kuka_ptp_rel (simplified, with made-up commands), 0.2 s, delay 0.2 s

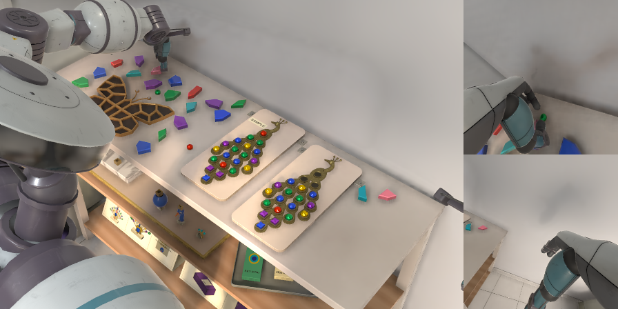R joints -22 112 44 113 73 -52 51, 719 -381 264, 0 0 -100, 100 0 0, 119, tips 21 -14 152, 30 130 154, 6 130 155. L joints 107 62 -104 55 62 -50 71, 801 801 19, 0 0 -100, -50 -86 0, 15, tips 24 -33 133, 26 -82 135, 9 -55 92. Torso joints 447. Base. Camera 2 -543 1083, 45 56 -69, 77 -64 -1

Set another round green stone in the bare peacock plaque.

R: PTP_REL {A1 0.05, A2 -0.05, A3 0.00, A4 0.07, A5 -0.03, A6 -0.04, A7 0.02}
L: PTP_REL {A1 -0.68, A2 -0.71, A3 0.14, A4 -1.24, A5 0.14, A6 0.32, A7 -0.08}
L: GRIP(7.7)
L: SET_thumb({thumb_x 0.5, thumb_y -1.0, thumb_z 0.0})
L: SET_index({index_x 0.1, index_y 2.2, index_z 0.0})
